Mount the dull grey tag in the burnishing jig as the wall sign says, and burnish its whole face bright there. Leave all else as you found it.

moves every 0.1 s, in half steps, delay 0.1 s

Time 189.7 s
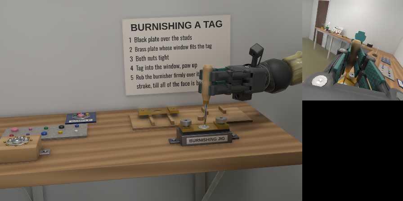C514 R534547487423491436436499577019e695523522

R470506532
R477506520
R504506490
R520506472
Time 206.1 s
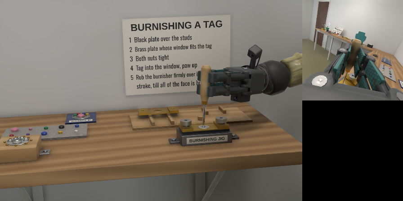C514 R532547488424490436436500576019e693524523

R501504493
R514506480
R513506482
R497506500
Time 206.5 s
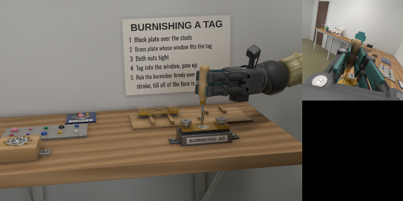C514 R532547487424490436436499577019e693523523

R481504518
R486506511
R500506494
R506506492
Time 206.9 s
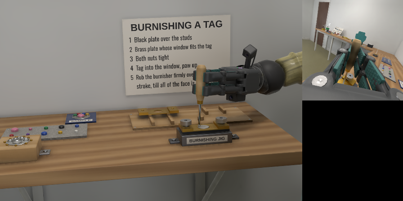C514 R530547488424490436436499576019e691522524

hold
hold
R496504504
R491504508
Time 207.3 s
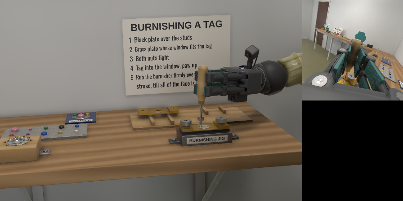C514 R531547487424490436436499577019e692523524

R500504497
R511504483
R503504494
R489504511499500499500
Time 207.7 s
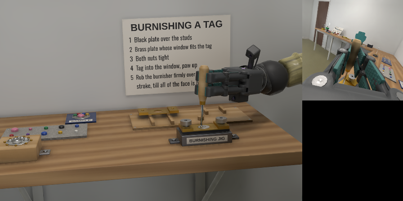C514 R532547486424490436436499577019e692523523

R496504504
R510504487
R503504497
R490504513
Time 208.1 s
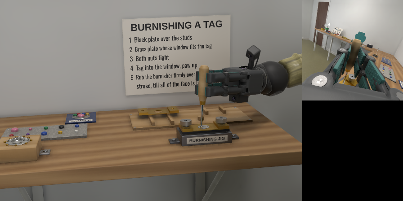C514 R532547486424490436436499577019e692523523

R496504504
R511504486
R504504496
R487504513
